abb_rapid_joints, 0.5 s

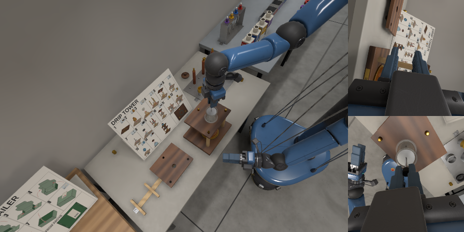R joints -36 49 55 0 -104 6, 577 149 308, 0 0 -100, 50 -87 0, 12. L joints 27 -10 67 129 -36 -49, 497 316 101, 99 0 -13, 13 0 99, 30. Torso joints 763. Base. Camera 587 598 988, 18 -47 -86, -98 -15 -12
T_ROB_R: MoveAbsJ [-36.3,49.1,55.2,0.0,-104.1,6.4], vmax, fine, tool0;
T_ROB_R: g_MoveTo 12.2;
T_ROB_L: MoveAbsJ [27.2,-9.8,66.7,128.8,-35.9,-48.6], vmax, fine, tool0;
T_ROB_L: g_MoveTo 29.7;
Set_torso [762.8];
Set_base [0.0,0.0,0.0];

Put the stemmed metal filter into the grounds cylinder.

T_ROB_R: MoveAbsJ [-36.3,48.2,46.3,0.0,-94.4,6.4], vmax, fine, tool0;
T_ROB_R: g_MoveTo 0.0;
Set_base [0.1,0.1,0.0];
